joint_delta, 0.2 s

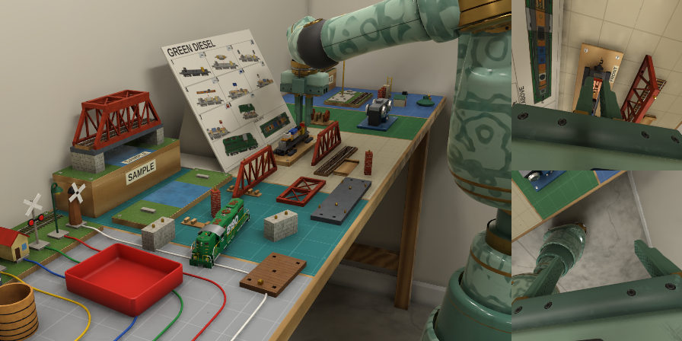R joints 23 128 -17 128 147 -85 46, 296 -416 292, 0 0 -100, 0 -100 0, 110. L joints 75 2 -77 58 101 -107 13, 541 2 63, 0 -1 -100, -97 -25 0, 12. Torso joints 369. Base. Camera -235 1107 421, 61 -72 -34, -76 -65 0

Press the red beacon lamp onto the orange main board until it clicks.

R500500499501499500500500 L499499499498499500500489 B500500500
